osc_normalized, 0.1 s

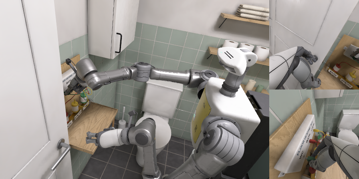R 811 62 247, 56 33 -76, 0 -92 -40, 2, tips 16 36 134, 18 60 136, 7 49 68, -11 46 61. L 565 222 201, 62 -53 -57, -65 -76 0, 58, tips 13 -14 134, 26 -88 135, 7 -88 135, -11 -44 71. Base. Camera 340 728 790, 15 -84 -53, -96 -25 13

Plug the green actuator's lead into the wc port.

[0.001, -0.005, 0.000, 0.000, 0.000, 0.000, 1.00, 0.000, 0.000, 0.000, 0.000, 0.000, 0.000, 0.000, 0.000, 0.000, 0.000, 0.000, 0.000, 0.000, 0.000, 0.000, 0.000, 0.000, 0.000, -0.12, 0.000, 0.000, 0.000, 0.000, 0.000, 0.000, 0.000, 0.000, 0.000, 0.000, 0.000, 0.000, 0.000, 0.000, 0.000]
